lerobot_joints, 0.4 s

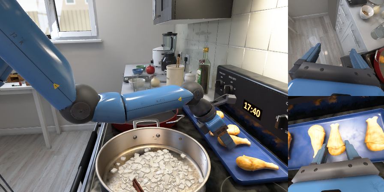R joints 38 23 70 -10 -57 -163, 551 -630 27, 37 -48 -80, -79 -61 0, 56. L joints -5 4 132 -9 -94 -170, 536 213 219, 66 10 -75, 16 -99 0, 94. Torso joints 801. Base. Camera -43 -671 388, 80 49 -34, 52 -86 -3
{"right_j1.pos": 38.4, "right_j2.pos": 23.2, "right_j3.pos": 69.7, "right_j4.pos": -10.2, "right_j5.pos": -57.0, "right_j6.pos": -163.4, "right_grip.pos": 59, "left_j1.pos": -4.8, "left_j2.pos": 3.9, "left_j3.pos": 131.5, "left_j4.pos": -9.2, "left_j5.pos": -94.5, "left_j6.pos": -170.3, "left_grip.pos": 100, "t1.pos": 801.2, "forward.pos": 0.0, "left.pos": 0.0, "turn_left.pos": 0.0}

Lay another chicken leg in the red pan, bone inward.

{"right_j1.pos": 38.4, "right_j2.pos": 22.8, "right_j3.pos": 71.5, "right_j4.pos": -10.0, "right_j5.pos": -58.4, "right_j6.pos": -163.7, "right_grip.pos": 54, "left_j1.pos": -4.8, "left_j2.pos": 3.8, "left_j3.pos": 131.6, "left_j4.pos": -9.1, "left_j5.pos": -94.5, "left_j6.pos": -170.3, "left_grip.pos": 100, "t1.pos": 801.3, "forward.pos": 0.0, "left.pos": -0.1, "turn_left.pos": 0.0}
